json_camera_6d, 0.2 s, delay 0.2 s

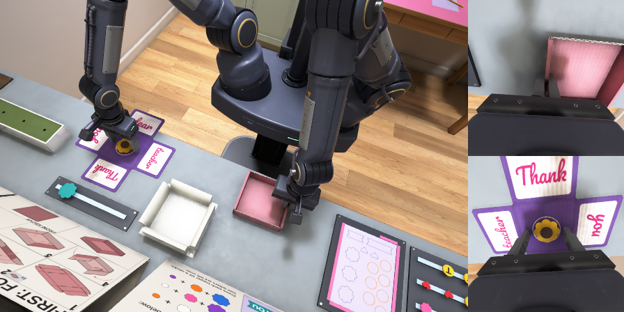R -335 -41 831, -8 51 85, -92 -36 13, 70. L 151 143 778, -8 51 86, -93 -34 11, 6. Base. Camera 745, 9 -51 -86
{"right": {"position": [-0.335, -0.041, 0.831], "rotation": [-0.373, 0.778, -0.506, -0.924, -0.361, 0.126], "gripper": 0.070}, "left": {"position": [0.151, 0.143, 0.778], "rotation": [-0.350, 0.788, -0.506, -0.933, -0.341, 0.115], "gripper": 0.006}, "base": [0.000, 0.000, 0.000]}

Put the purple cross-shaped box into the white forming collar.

{"right": {"position": [-0.336, -0.036, 0.839], "rotation": [-0.372, 0.780, -0.502, -0.924, -0.363, 0.120], "gripper": 0.070}, "left": {"position": [0.151, 0.144, 0.779], "rotation": [-0.351, 0.789, -0.504, -0.933, -0.342, 0.114], "gripper": 0.000}, "base": [0.000, 0.000, 0.000]}
